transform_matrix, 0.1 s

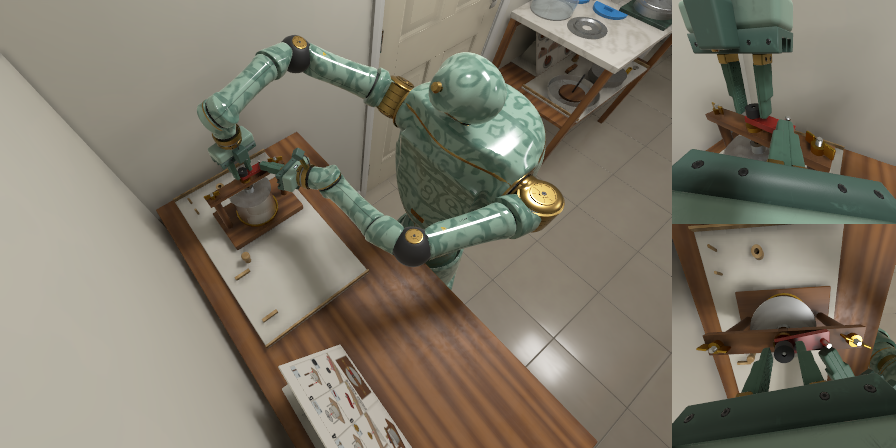R 565 -340 243, 0 1 -100, -99 -17 0, 33. L 501 -325 230, 49 -86 -14, -86 -45 -24, 0. Base. Camera 710 313 1004, -28 -40 -87, -79 61 -2
right matrix: 0.167 -0.986 0.003 0.565 -0.986 -0.167 0.005 -0.340 -0.004 -0.004 -1.000 0.243; gripper: 0.033
left matrix: -0.147 -0.858 0.493 0.501 -0.236 -0.453 -0.860 -0.325 0.961 -0.243 -0.136 0.230; gripper: 0.000
base: 0.000 0.000 0.000

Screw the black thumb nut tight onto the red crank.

right matrix: 0.260 -0.965 0.002 0.565 -0.965 -0.260 0.006 -0.340 -0.005 -0.004 -1.000 0.244
left matrix: -0.146 -0.857 0.494 0.502 -0.239 -0.454 -0.859 -0.325 0.960 -0.243 -0.139 0.229
base: 0.000 0.000 -0.001
